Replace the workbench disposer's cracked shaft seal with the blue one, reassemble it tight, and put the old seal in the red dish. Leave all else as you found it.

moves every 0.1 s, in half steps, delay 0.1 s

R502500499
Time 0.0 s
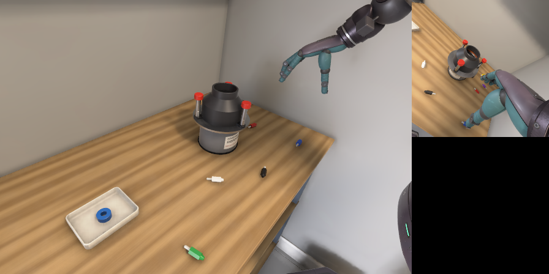C536 R572556400500600500417500556096t515488623i521606624m504606625r487607622l472604602e639468318

B505498500
B517495500
B530491500
B535489500
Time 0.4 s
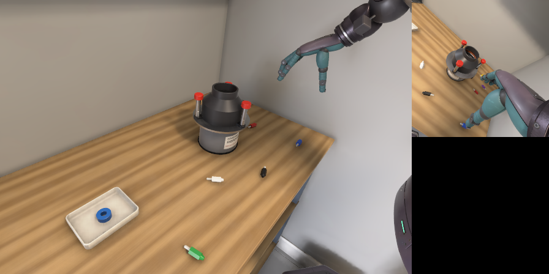C536 R570556402500600501417500556096t515488623i521606624m504606625r487607622l472604602e637468320

B529491500
B514495500
hold
hold
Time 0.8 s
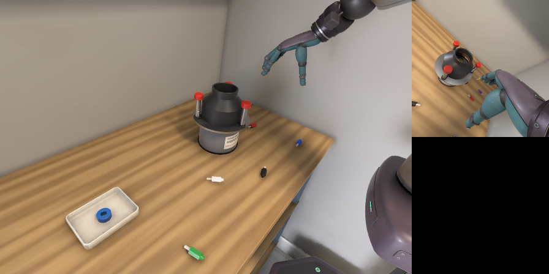C536 R562557412501600500417501556096t515488623i521606624m504606625r487607622l472604602e629468330

hold
hold
hold
hold
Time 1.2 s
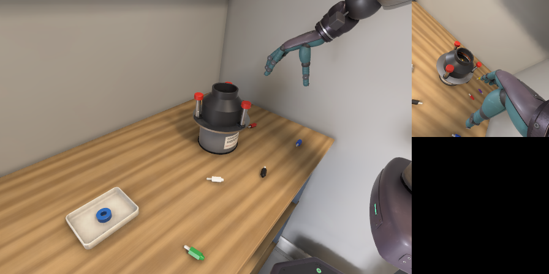C536 R564556411500600500417500556096t515488623i521606624m504606625r487607622l472604602e630468330

hold
R502498499
R502488499e500490500
R502472499e500474500
R502456499e499458498
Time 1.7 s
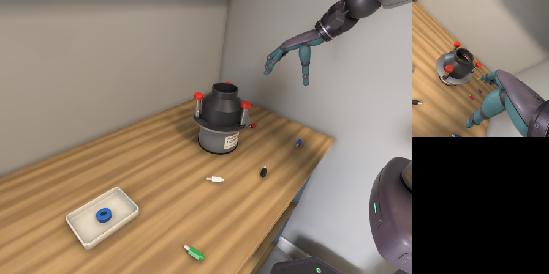C536 R564555411500600500417500556096t515488623i521606624m504606625r487607622l472604602e630467330

R502450499e500450500
R502456499e501452504
R502470499e503466503
Re501486502
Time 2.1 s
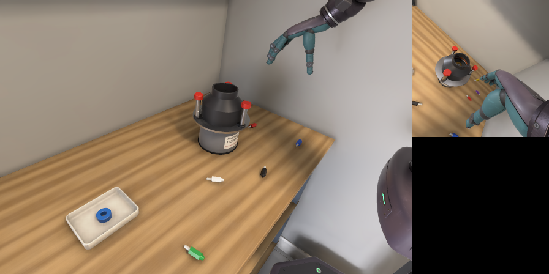C536 R564547411500600500417500556096t515488623i521606624m504606625r487607622l472604602e630459329

hold
hold
hold
hold
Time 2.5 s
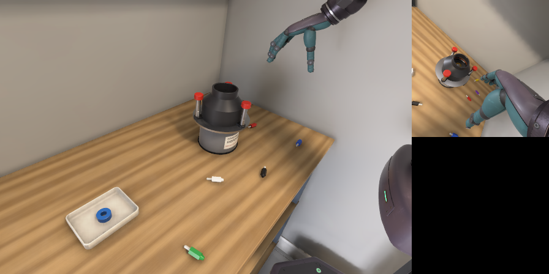C536 R564546411500600500417500556096t515488623i521606624m504606625r487607622l472604602e630458330

Rm500498500
Ri498500500m500481499r500489501l500498501
Ri496500500m500456485r500458494l502476507
Ri495500500m502444462r502436467l506446496
Ri496500500m502457456r503447447l507438468
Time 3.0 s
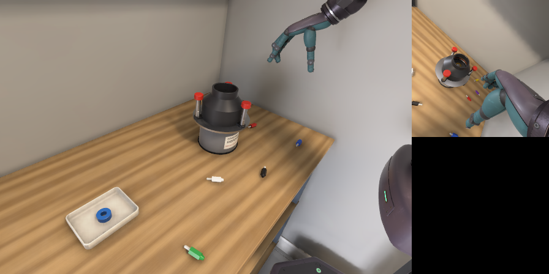C536 R564546411500600500417500556087t515488623i518605624m504574618r487579621l473591608e630458330

Rm502481467r502475452l504461454
Rl501488464
Rm500499493l501500485
Rt500501501i500498501m500500496r500500498l501500494
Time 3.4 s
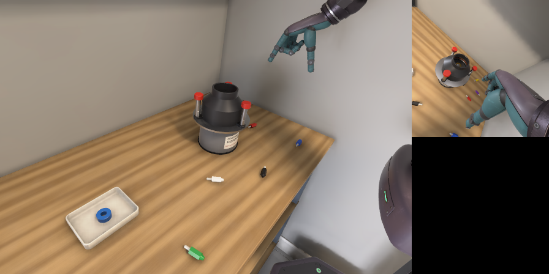C536 R564546411500600500417500556072t515488623i515605624m506544578r490540568l478539564e630458330

R495502497500514500500t500512501i500483501
R488508493500534500500i500484501
R482510488500548500500t500514501i500487500
R481510489500550500500i500489500
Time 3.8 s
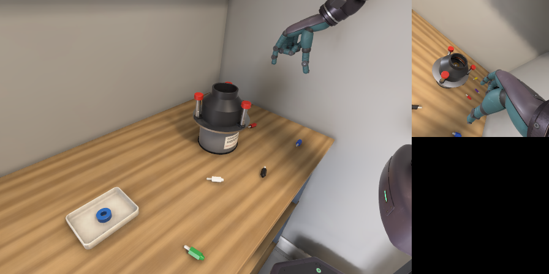C536 R562547410500600500425500566053t515498626i515590625m506544575r490540567l479539560e629458328

R483510490500546500500t500505498i500487500
R483510492500544500500t500509499i500487500
R483508492500544500500t500511500i500495500
R483508490500548500500t500512500i500496500
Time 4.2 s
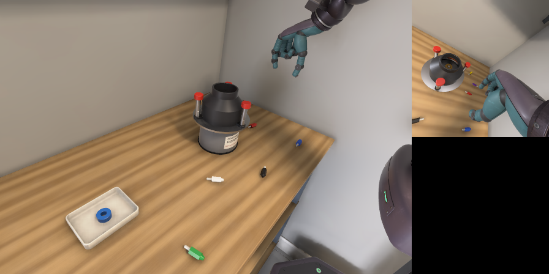C536 R559549408501600499447501585037t515508624i515576625m506544575r490540566l479539560e627458327

R481508490501552502500t500501500i500499500
R480510493502556501500t501514498i502483496m500500498r500501498l500500498
R480512493502558499500t500503500i500498500m500500499r500501500l500500499
R477514491502564499500t500504500
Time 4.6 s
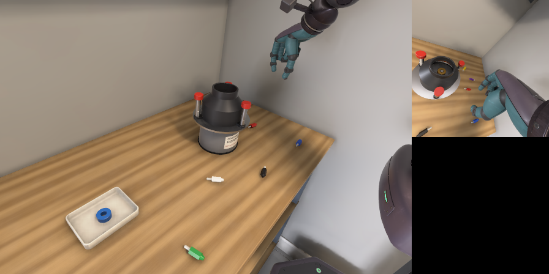C536 R555551406500600499476501597021t516519624i516567624m506544574r490540566l478539559e631458336

R472516487502578499500t500510498i500494499r501500500
R464520482502590499500t499500500i499503500m500500501r500499500e434536620
R460524479500604500500e408550623
R457526478500612500500e386560610
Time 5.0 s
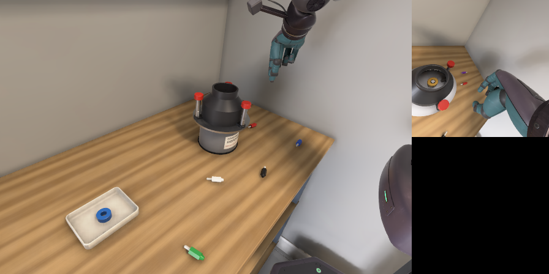C536 R550554404500600500524500597016t515525623i516568624m506544574r490540566l478539559e625462354

R457526476499618498500e377568590
R456526474499620498500r500501500
R456528474499618498500e379560529
R459528476501614498500e384546493
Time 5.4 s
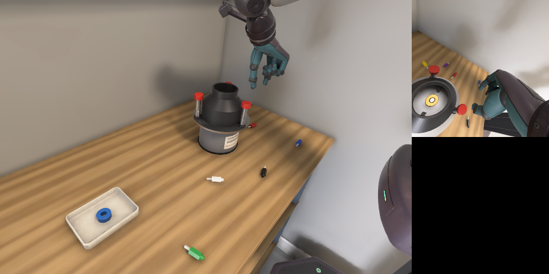C536 R541559400500600499583501556023t515521624i515573625m506544574r490540566l478539559e604473371

R466534480502590499500e403534478
R478542485502564499500e431530483
R490536492500534500500e461520494
hold
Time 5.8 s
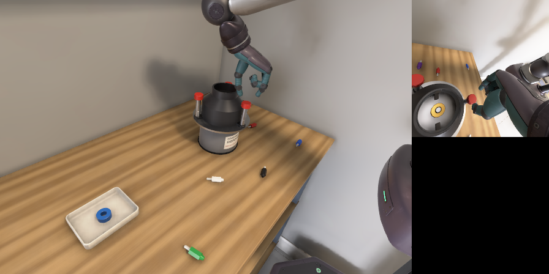C536 R535565397501600501600499507023t515521624i515573625m506544574r490540566l478539559e586480369

hold
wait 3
R504498501
hold
hold
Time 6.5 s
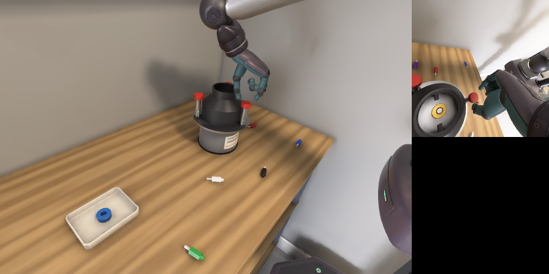C536 R535567397501600500600499504023t515521624i515573625m506544574r490540566l478539559e584481368

R504498499
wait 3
R501510502t501504500i500496500
R499522502t502522495i502480495m500500498r500500498l501500499e487508497
R499530502t501510499i501491499m500500499r500500499l501500500e484508494
